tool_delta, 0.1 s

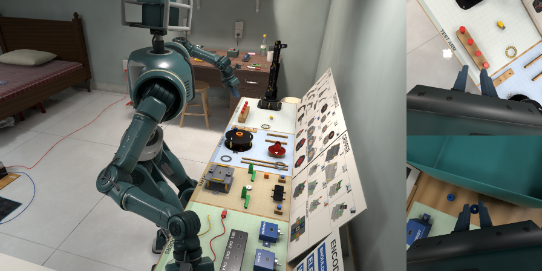R -7 706 398, 14 82 -56, -97 0 -25, 19. L 193 612 1566, 38 90 19, 46 -1 -89, 27. Base. Camera 1547, 1 49 87, 100 -2 0

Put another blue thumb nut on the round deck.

R519499472500500500491 L500500500 B500500500
